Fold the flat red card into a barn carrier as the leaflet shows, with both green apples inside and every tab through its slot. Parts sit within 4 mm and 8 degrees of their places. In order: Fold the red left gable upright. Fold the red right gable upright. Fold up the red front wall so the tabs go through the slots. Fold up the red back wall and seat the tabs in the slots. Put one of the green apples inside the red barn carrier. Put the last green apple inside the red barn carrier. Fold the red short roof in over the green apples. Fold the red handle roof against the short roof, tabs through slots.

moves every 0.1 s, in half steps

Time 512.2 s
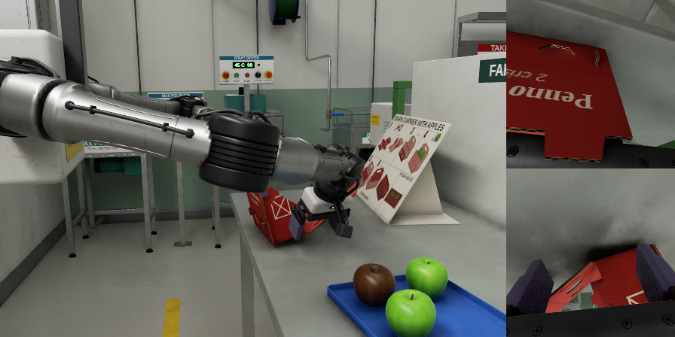C510 R532577485478587545409499458094e496520400 L504569529522598504477501597002e449517595

R486494498 L515506506494500525500
R483496498 L515506503495498527500
R480498498 L515508503497498525500
R479498496 L511506501498498520500
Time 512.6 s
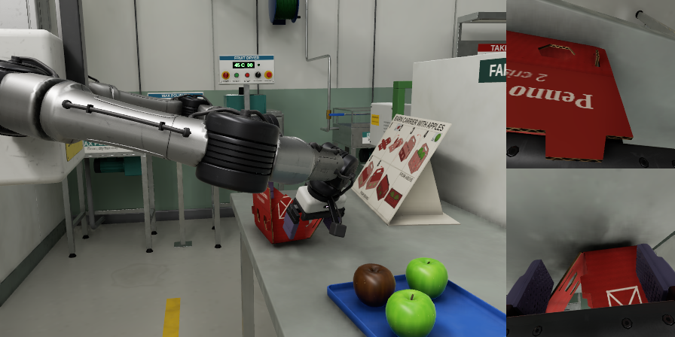C510 R529576485479587545409499458094e495520397 L507570530504600500478501598002e451517592

R473496495 L507506502500498513500
R471496495
R472498494
R475500494 L503502500501496502500
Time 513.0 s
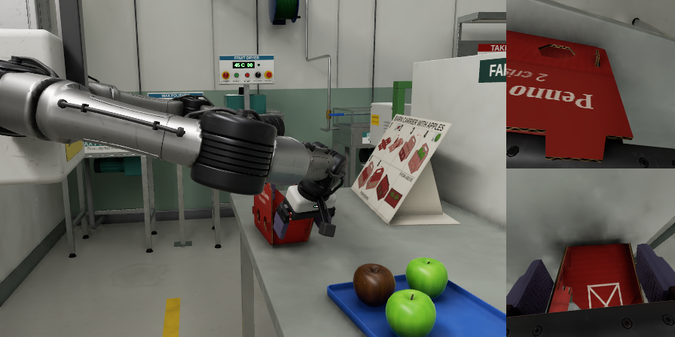C510 R524576483479587545409499458094e494519393 L508571530500600499478501598002e452517591

R476502496 L503500500
R479502496
R482504499501504502500
R485504504501514502500
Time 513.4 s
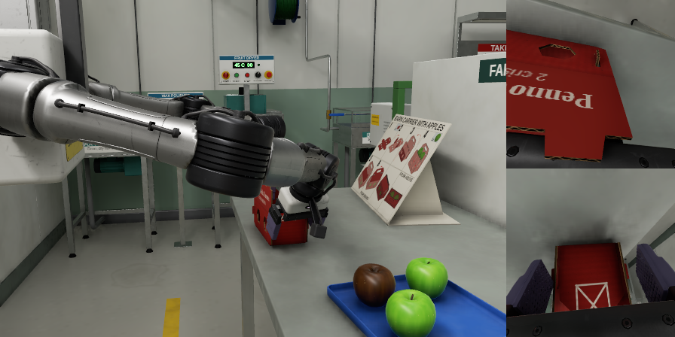C510 R520576483479587546409500459094e493520391 L508571530499600500478500598002e453517590

R487502510500522500500
R487500513498524501500
R490500513498524501500e502490499
R503502510e502492503
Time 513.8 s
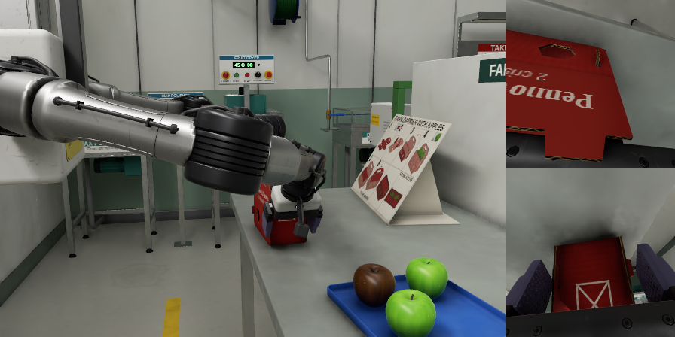C510 R519576485489587548402500478094e493518389 L507571530499600500479500598002e453517590

R516502508501500502500e504500512
R514502504
hold
hold
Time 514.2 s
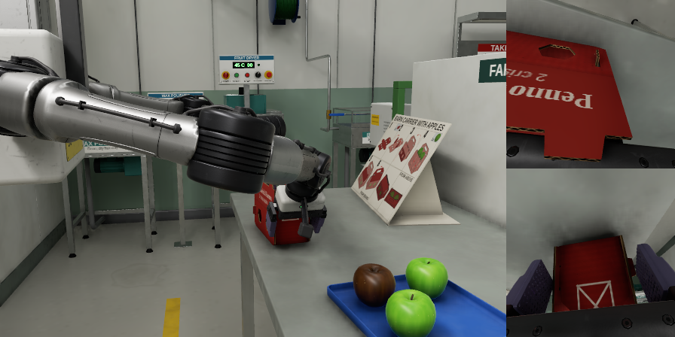C510 R521576486487587548403499477094e493518391 L508571530500600500476500597002e453517590

R500500500500500500486
hold
hold
hold
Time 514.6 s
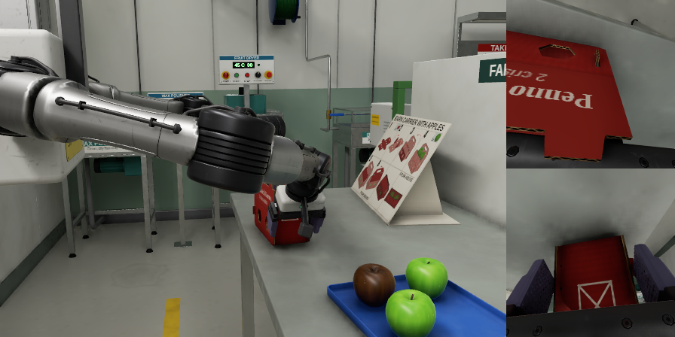C510 R521576486487587548403499477086e493518391 L508571530500600500477500597002e453517590

hold
hold
L500500500499500498500
R500500500500500500495 L500500503495500497500
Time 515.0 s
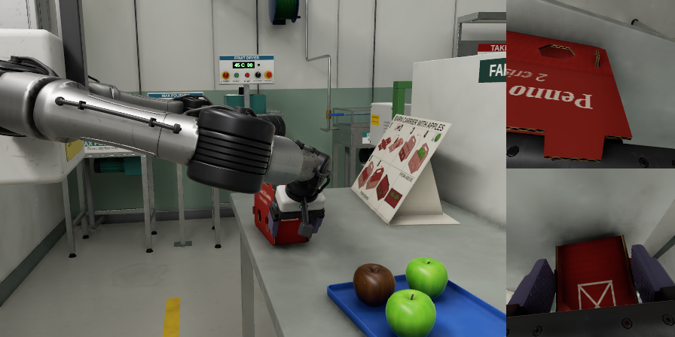C510 R521576486488587548403499477084e493518391 L508571530500600499477501597002e453517590

L499500506490500497500
hold
R500504497
L500500503496498498500
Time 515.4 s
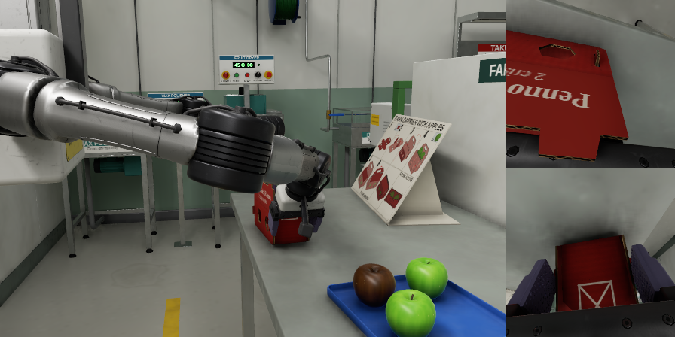C510 R521576486487586549403499477084e493518391 L508571531500600497477504597002e452518591

hold
hold
hold
R500502497499500498510 L500500500499500498516
hold
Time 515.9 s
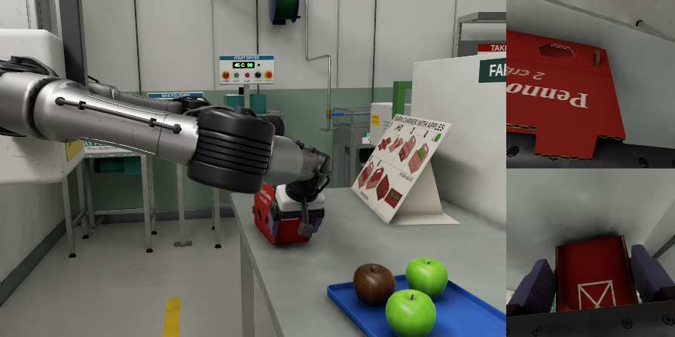C510 R521576486487586549403499477084e493518391 L508571531501600496477504597002e451518592

hold
hold
hold
L500500500
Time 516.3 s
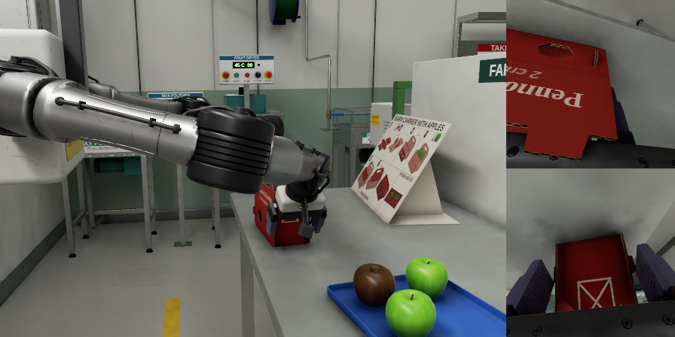C510 R521576486488587549403500477094e493518391 L508571531501600496477505597018e451518592

R501496492 L500490500
R507490477 L500472500
R513476454497508502500 L500446503
R518460435492520503500 L499420506
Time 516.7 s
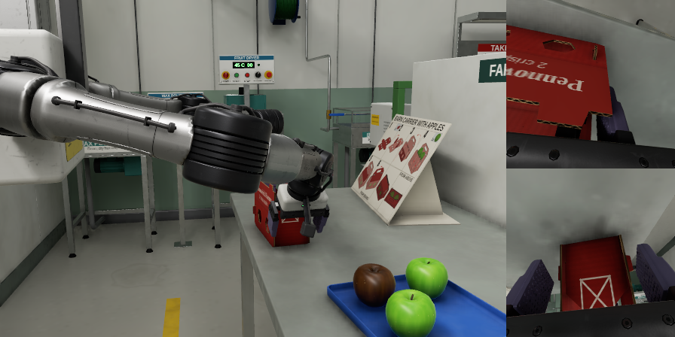C510 R522574481488587548402499479094e492517387 L508565531501600495477505597018e451515593

R521446427487532503500 L495422529499504496500e485456527
R523442429482544504500 L485448565499508493500e460466552
R528450435481552508484 L472476581500512484482e436482571
R537464437481556508500e492460481 L463492563500518474500
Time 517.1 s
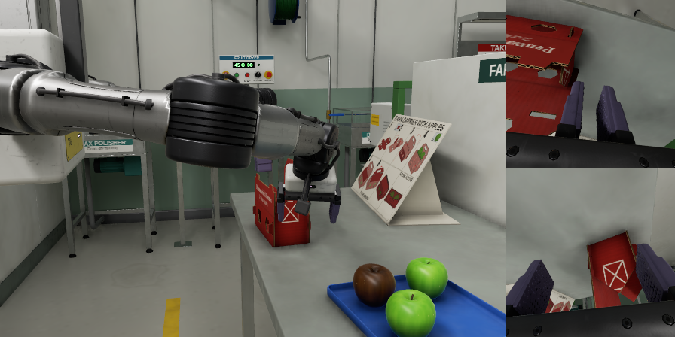C510 R527563466499592540401495509094e488508377 L505553542508600495482506598018e443508603

R550478438479556506500e496462488 L459498532501526466500
R562490436479554506500 L457502506500530462500
R566500435478554507500 L454504493501530459500
R566500438479554506500 L453500489501530459500
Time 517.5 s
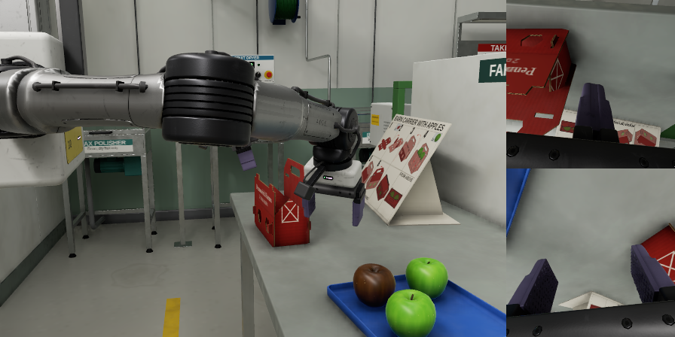C510 R539560452507597524413495549079e488502376 L495553545534594491505508600000e429510614

R567502440478554505500 L453504489499530460500
R569502438478554505500 L453502486499530460500
R567502440479554506500 L459500487500526464500
R566504438479554506500e519488541 L469500489500518474500
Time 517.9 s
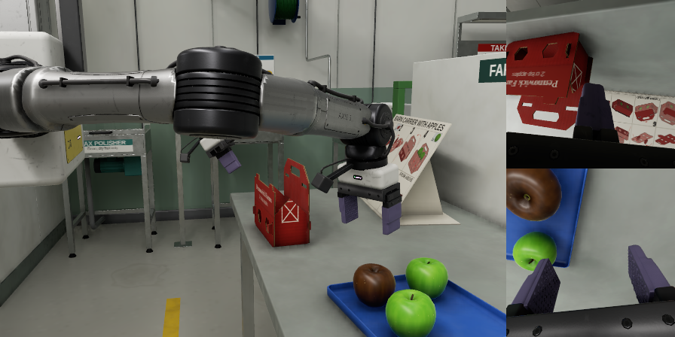C510 R554560439509599505440501580078e491501381 L486553543556581482527503596000e416514620

R566504438479554506500 L482502494500512484500
R565504441478554505500 L494500499
R550512453481542505500
R529522475490524503500
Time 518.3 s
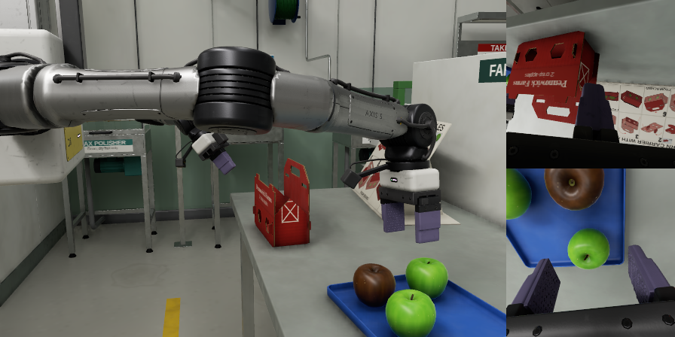C510 R567561427504599488473512595078e495500392 L483553542561577479533500595000e413515622

R510524490496510501500
R503514498
hold
hold
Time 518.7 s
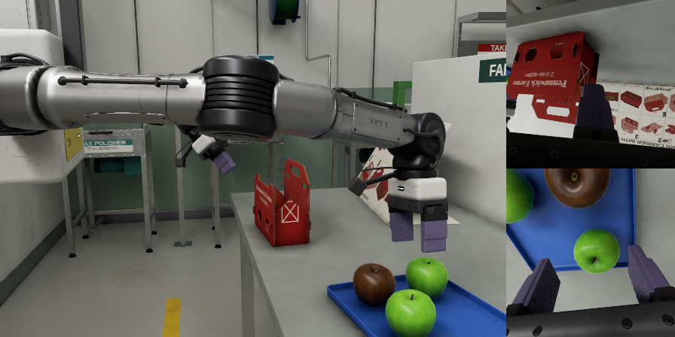C510 R568564425502599486477514596078e496502394 L483553542561577479532500595000e413515622

hold
R507520502
R514540504
R511548504
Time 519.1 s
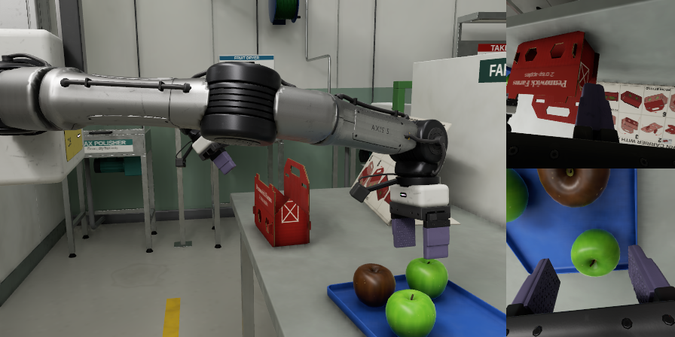C510 R570568426502599486477514596078e497505397 L483553542561577479532500595000e413515622

R506544501
R503534495
R502524496
hold
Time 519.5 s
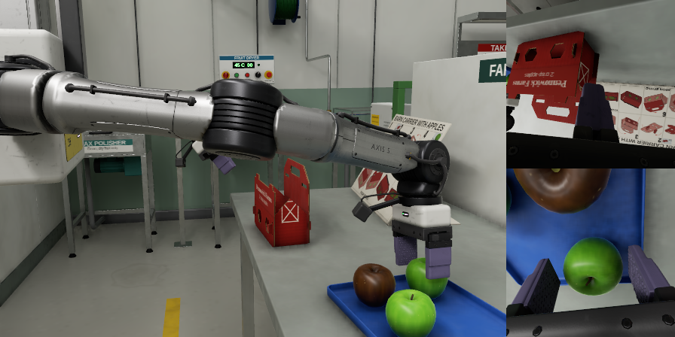C510 R571576426502599486477514596078e497510400 L483553542561577479532500595000e413515622

L500500500
hold
R499500498500500500493
hold
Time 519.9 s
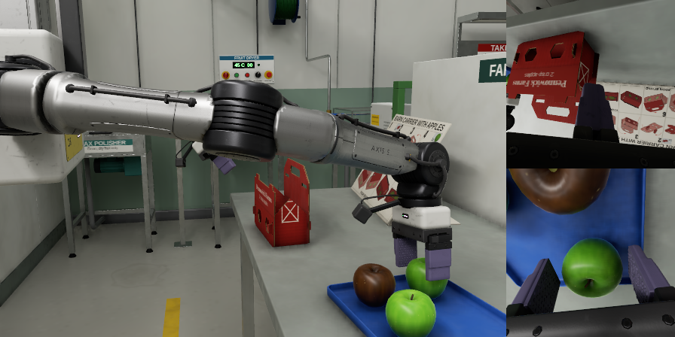C510 R571576426503599486477514596078e497510399 L483553542561577479532500595000e413515622

R500500500
hold
hold
R500500500500500500493
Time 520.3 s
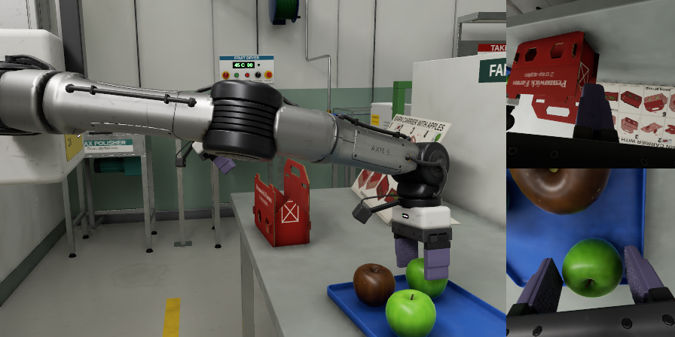C510 R571576426503599486477514596071e497510399 L483553542561577479532500595000e413515622

hold
R500500500500500500493
hold
R500500500500500500493
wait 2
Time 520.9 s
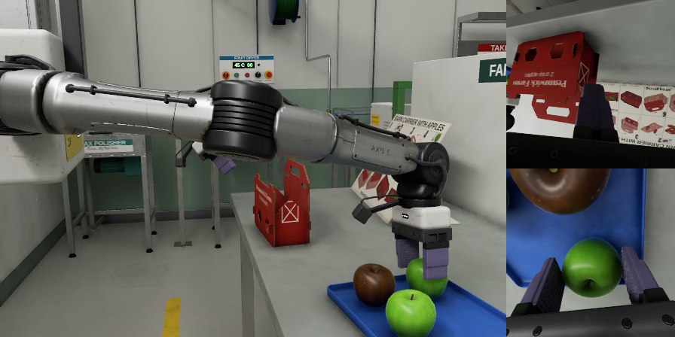C510 R571576426503599486477514596065e497510399 L483553542561577479532500595000e413515622

R500482500
R500458500
R497428505e502454486
R487412516
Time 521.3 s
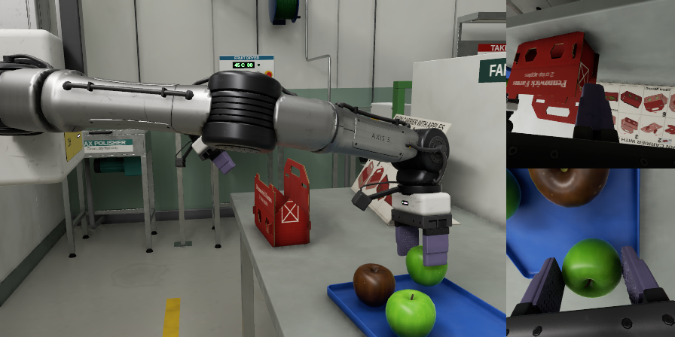C510 R570570426503599486477514596065e497505397 L483553542561577479532500595000e413515622

R466424534499500498500
R442446553
R430464566499500498500
R426472571499500498500
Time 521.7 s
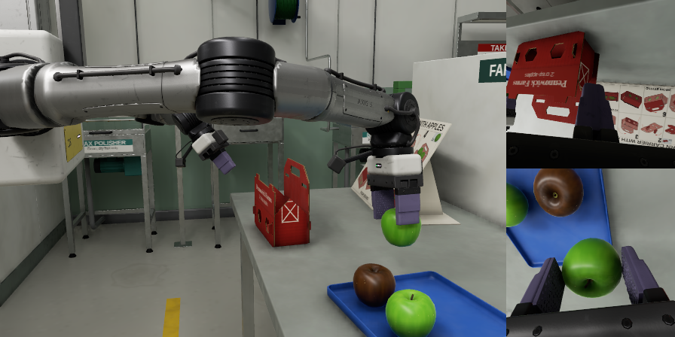C510 R560555436504599485477515596065e495497392 L483553542561577479532500595000e413515622

R426476571499500498500e498474497
R425478572499500498500e501472507
R425478572
R425480572499500498500
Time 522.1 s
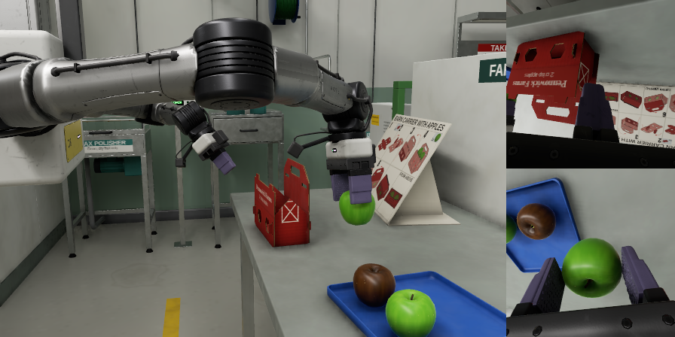C510 R546551449506599484477517596065e495491392 L483553542561577479532500595000e413515622

R426476571
R427478573499500498500
R430478576499502498500e509480541
R432480579e511480553
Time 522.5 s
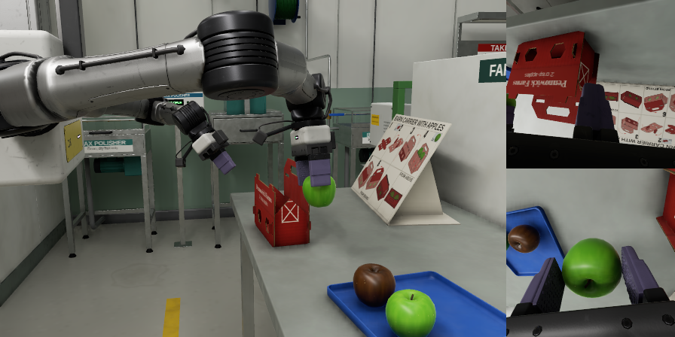C510 R528546466508598483478519596065e496488398 L483553542561577479532500595000e413515622

R443484586499500498500e511482563
R453490593
R465492601
R474498602
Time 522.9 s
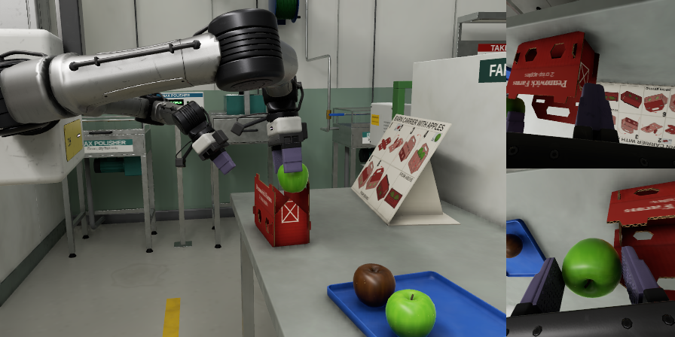C510 R517543486509598482478520596065e499486414 L483553542561577479532500595000e413515622

R479506593
R483514579e499508577
R490522549e499510547
R495524517e500512520
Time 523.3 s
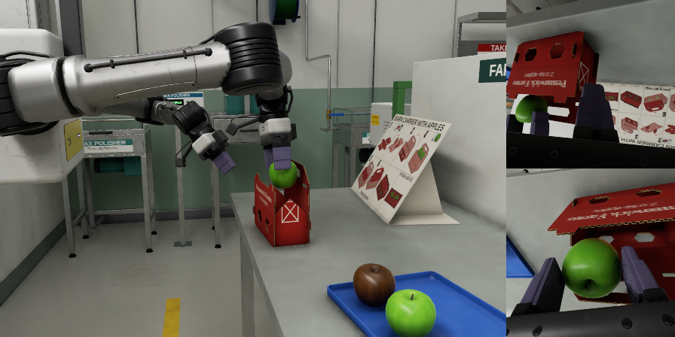C510 R514546502509598482478520596065e499488430 L483553542561577479532500595000e413515622

R500516500e500508497
hold
R502500499
hold
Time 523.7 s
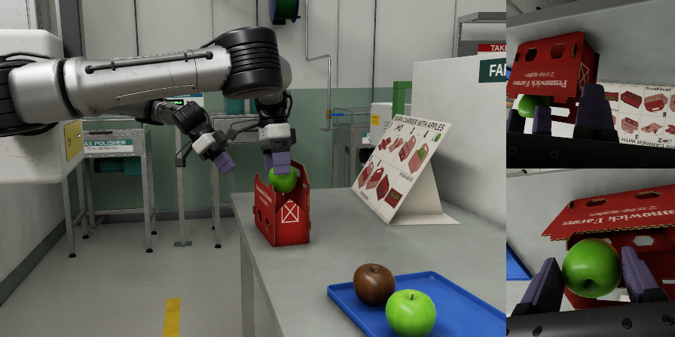C510 R514548502509598482478519596065e499489430 L483553542561577479532500595000e413515622

R502502499
R503514498
R503528498
R502538499
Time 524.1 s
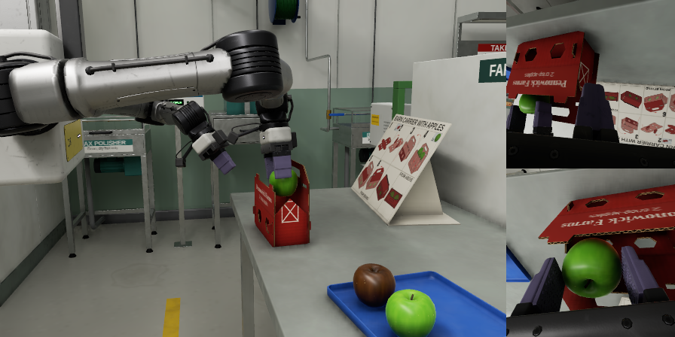C510 R514551502509598482478519596065e499491430 L483553542561577479532500595000e413515622

R500542500
R500542500
R500540500
R502534499499500506500
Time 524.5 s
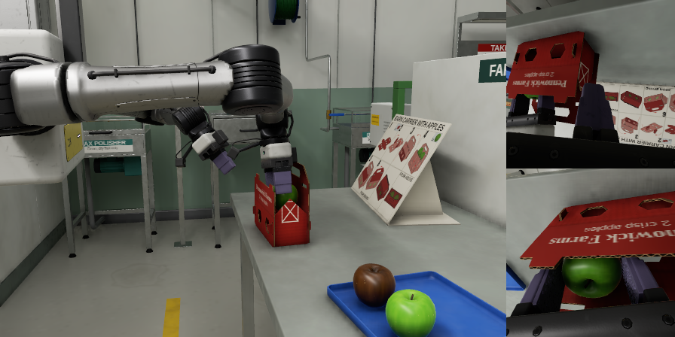C510 R514559502509598482478519596065e500496431 L483553542561577479532500595000e413515622

R502530499497500510500
R502530496497500510500e499514506
R502530496498498507500
R502532496
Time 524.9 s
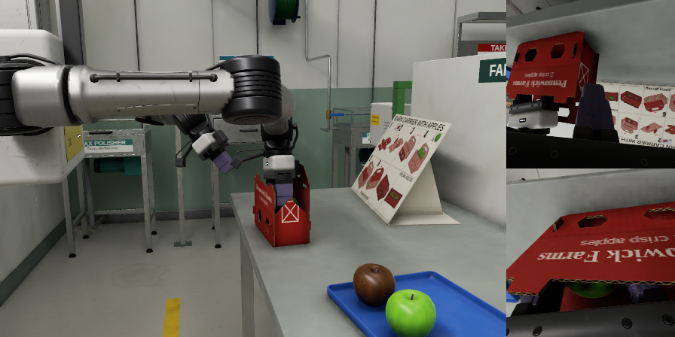C510 R515567501502598480477520595065e500500432 L483553542561577479532500595000e413515622

R500532497500500500500
R499530498
R500528500502500496500
R500522500
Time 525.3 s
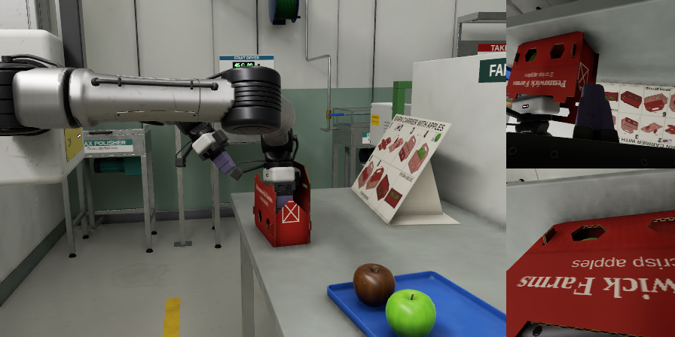C510 R514574501503598481477519595065e499504433 L483553542561577479532500595000e413515622

R500516500
hold
R500502500500500500510
R500500500
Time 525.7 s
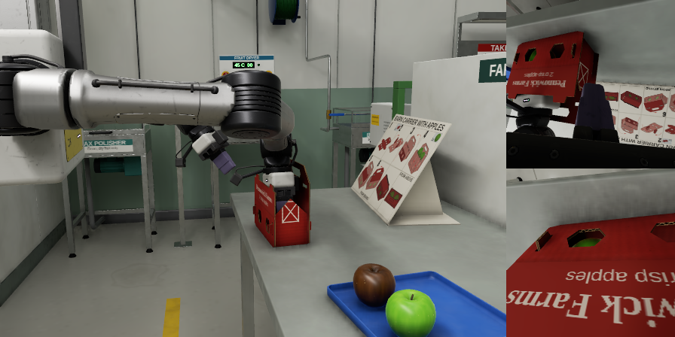C510 R514576501504598481477519595065e499506433 L483553542561577479532500595000e413515622

hold
hold
hold
hold
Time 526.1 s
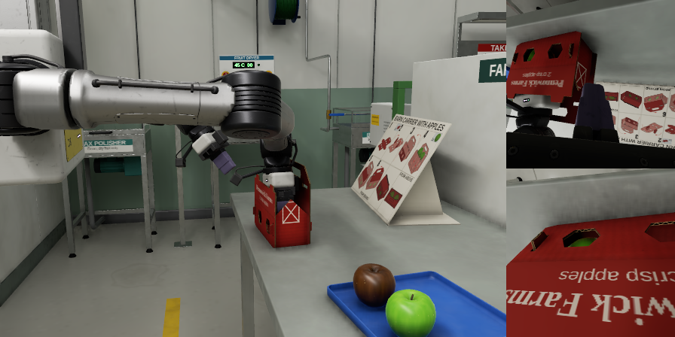C510 R514576501504598481477519595075e499506433 L483553542561577479532500595000e413515622

R500480503
R498458507
R499430508 L500500500
R500412503e501448494
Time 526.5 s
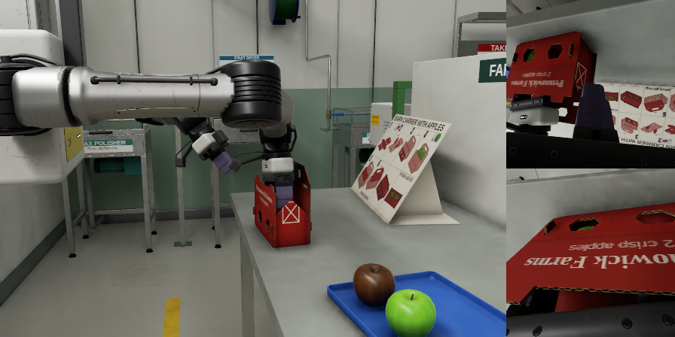C510 R514568502504598481477519595075e500501432 L483553542561577479532500595000e413515622

R504416476e501444469
R512436444e501454443
R518460417
R524476405500500500503
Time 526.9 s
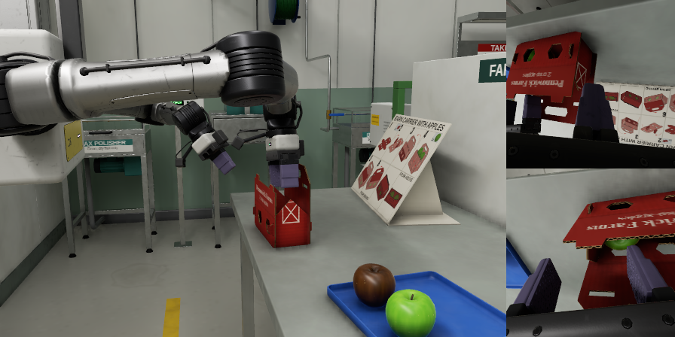C510 R517553489504598481477519595075e500492421 L483553542561577479532500595000e413515622

R526488401
R528492399501500502500
R530496400504500502500e483496407
R532500401507500502500e479498412
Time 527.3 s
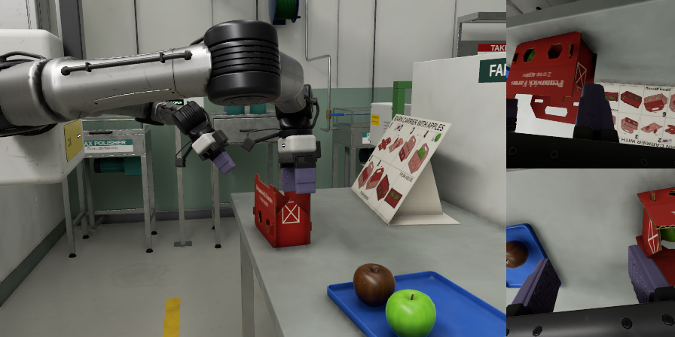C510 R523551468503599484476516596078e497491401 L483553542561577479532500595000e413515622

R533504403510500503500e476506415
R534508404510500503500e472512415
R536510403510500503500e469512422
R536508403510500503500
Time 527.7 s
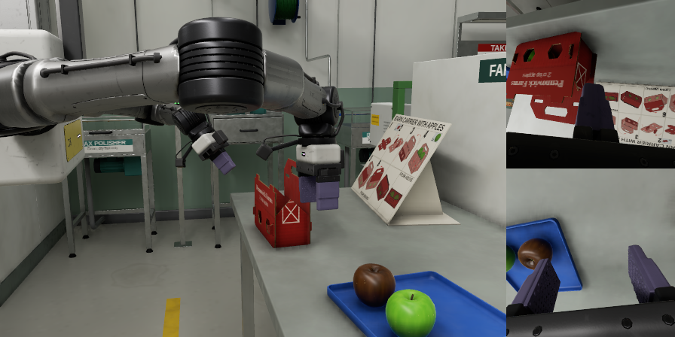C510 R530553450501600490476510597078e491493383 L483553542561577479532500595000e413515622

R536506403510500503500
R536508403511500501500
R536510403511500501500
R536510403510500503500e468506454
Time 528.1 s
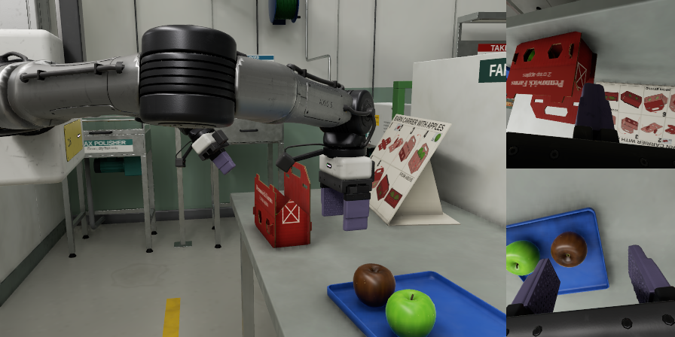C510 R538554429500600499476501597078e484496369 L483553542561577479532500595000e413515622

R534508404510500503500
R537506405510500503500
R536508403510500503500
R534510404510500503500
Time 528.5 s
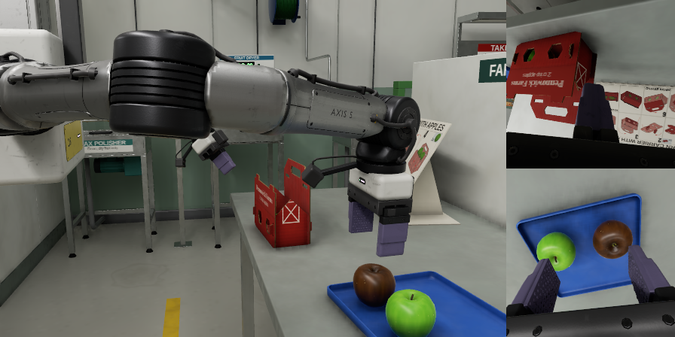C510 R545556408497600506476493597078e478498362 L483553542561577479532500595000e413515622

R533514406510500503500
R532520414508500501500
R519530444506500501500e499510498
R507538477
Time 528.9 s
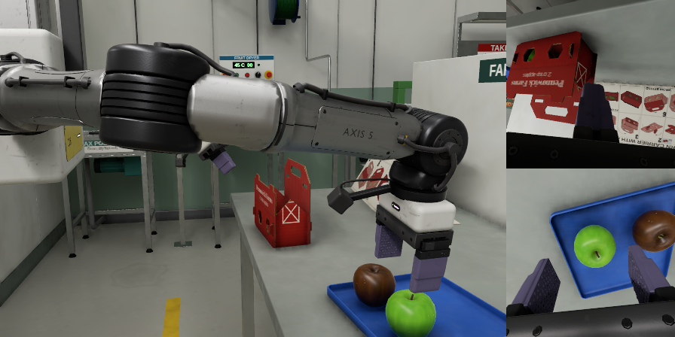C510 R551560391495599513476486596078e477502360 L483553542561577479532500595000e413515622

R503526498
R501510502
hold
hold
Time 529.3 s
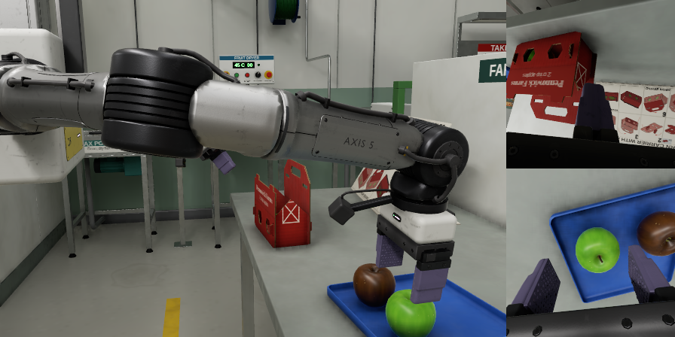C510 R552564390496599513476486596078e477503360 L483553542561577479532500595000e413515622

R506520508
R511540517
R509548518
R504544512
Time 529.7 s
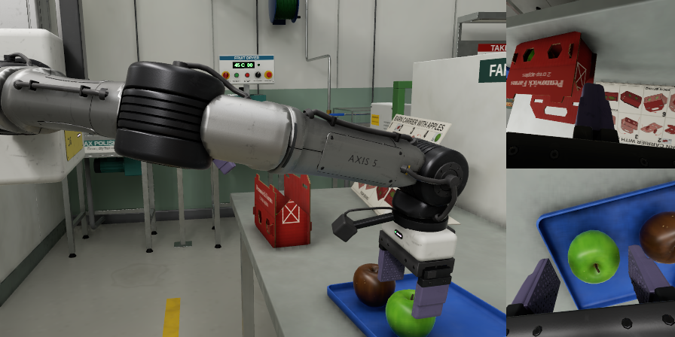C510 R554572393495599513476486596078e480506363 L483553542561577479532500595000e413515622

R501534504
R498522501
R500512500
hold
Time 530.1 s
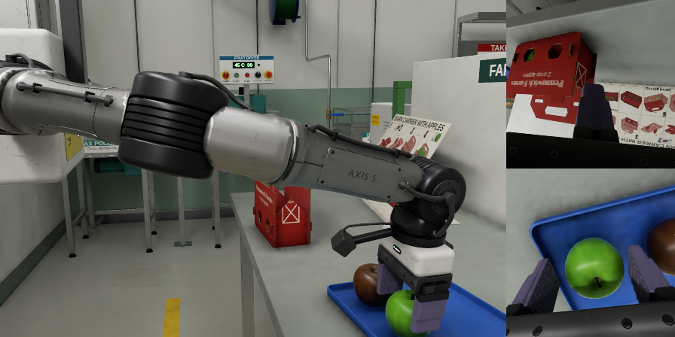C510 R553576394496599513476486596078e480508364 L483553542561577479532500595000e413515622

hold
R500498500500500500493
hold
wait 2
R500500500500500500493
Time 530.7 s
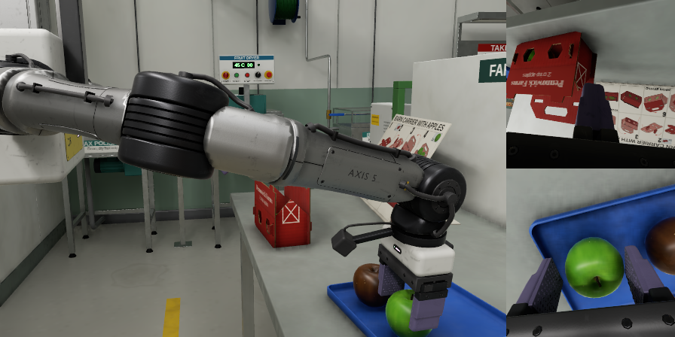C510 R554576394496599513476486596071e480508364 L483553542561577479532500595000e413515622

R500500500500500500493
R500500500500500500493
hold
R500500500500500500493
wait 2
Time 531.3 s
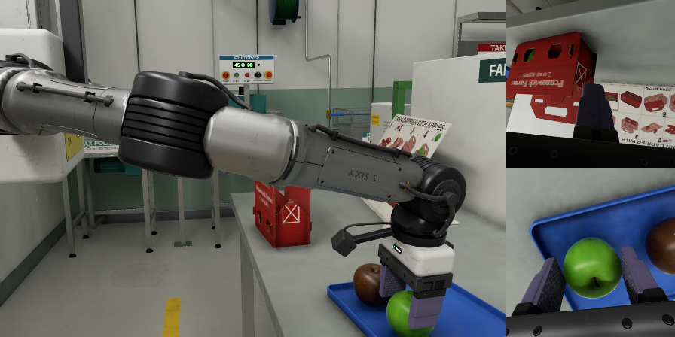C510 R554576394496599513476486596064e480508364 L483553542561577479532500595000e413515622

R500480500
R500454503
R497424512e494460489
R491412525
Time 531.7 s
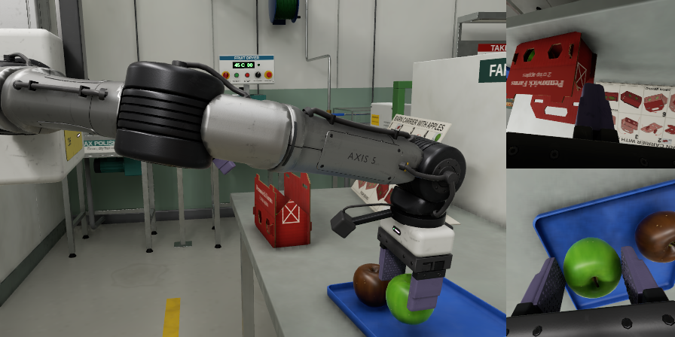C510 R553567395496599513476486596064e479504363 L483553542561577479532500595000e413515622

R479426555502500499500
R466452583502500499500
R460470598
R458478602502500499500
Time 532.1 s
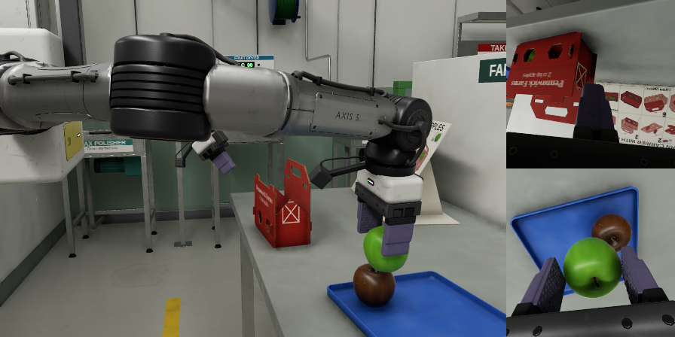C510 R547555410497599513476487596064e479499362 L483553542561577479532500595000e413515622

R460480601e515486519
R460478601502500499500e520484525
R460478601502500499500e519482528
R458480602
